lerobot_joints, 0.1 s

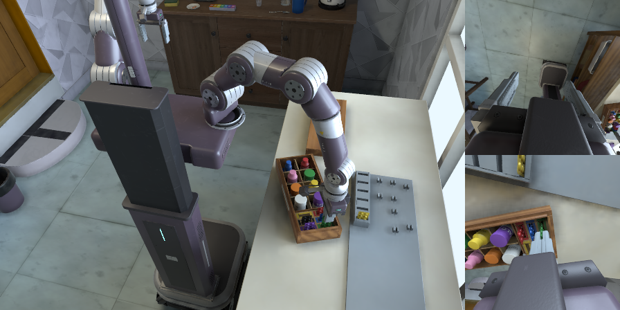R joints 113 41 35 83 0 22 -45, -92 -555 95, 0 1 -100, -93 -38 -1, 3. L joints 7 34 -6 97 0 55 -7, 492 244 338, 0 0 -100, 0 -100 0, 94. Torso joints 810. Base. Camera -760 -489 1045, 66 23 -72, 26 -96 -7
{"right_j1.pos": 112.6, "right_j2.pos": 40.9, "right_j3.pos": 35.0, "right_j4.pos": 82.7, "right_j5.pos": -0.1, "right_j6.pos": 21.9, "right_j7.pos": -44.7, "right_grip.pos": 4, "left_j1.pos": 7.4, "left_j2.pos": 33.9, "left_j3.pos": -5.7, "left_j4.pos": 96.9, "left_j5.pos": 0.0, "left_j6.pos": 55.0, "left_j7.pos": -7.4, "left_grip.pos": 100, "t1.pos": 809.9, "forward.pos": 0.0, "left.pos": 0.0, "turn_left.pos": 0.0}

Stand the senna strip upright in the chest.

{"right_j1.pos": 112.6, "right_j2.pos": 41.7, "right_j3.pos": 35.1, "right_j4.pos": 82.2, "right_j5.pos": -0.1, "right_j6.pos": 21.4, "right_j7.pos": -44.7, "right_grip.pos": 6, "left_j1.pos": 7.4, "left_j2.pos": 33.9, "left_j3.pos": -5.7, "left_j4.pos": 96.9, "left_j5.pos": 0.0, "left_j6.pos": 55.0, "left_j7.pos": -7.4, "left_grip.pos": 100, "t1.pos": 809.9, "forward.pos": -0.2, "left.pos": -0.1, "turn_left.pos": 0.0}
